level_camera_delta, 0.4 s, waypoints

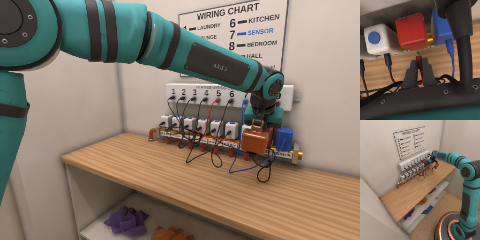R 287 236 654, 24 88 40, 86 0 -51, 11. Camera 366, -1 25 97, 100 2 0

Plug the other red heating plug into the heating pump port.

R506500508500500500489
